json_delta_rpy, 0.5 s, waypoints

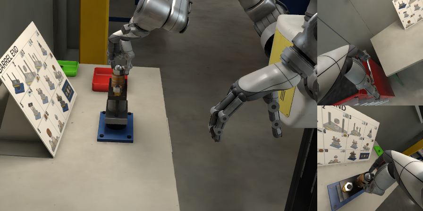R 621 -41 208, 0 0 -100, 57 -82 0, 25, tips 14 21 133, 16 80 135, 7 47 77, -11 45 68. L 417 531 319, 0 0 -100, -100 0 0, 104, tips 9 10 133, 25 -112 135, 7 -113 135, -11 -113 131. Base. Camera 725 1292 750, -16 -88 -44, -99 13 8

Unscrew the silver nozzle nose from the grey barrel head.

{"right": {"position": {"x": -0.3, "y": 18.0, "z": 0.8}, "rotation": {"roll": 0.0, "pitch": 0.1, "yaw": 1.8}, "thumb": {"thumb_x": -0.4, "thumb_y": 0.4, "thumb_z": -0.1}, "index": {"index_x": -0.2, "index_y": 0.6, "index_z": 0.0}, "middle": {"middle_x": 0.0, "middle_y": 0.2, "middle_z": 2.7}, "ring": {"ring_x": 0.0, "ring_y": -1.4, "ring_z": 3.9}}, "left": {"position": {"x": -0.8, "y": -0.3, "z": 0.4}, "rotation": {"roll": 0.1, "pitch": -0.1, "yaw": 0.0}}, "base": {"forward": 0.0, "left": 0.2, "turn_left": 0.0}}
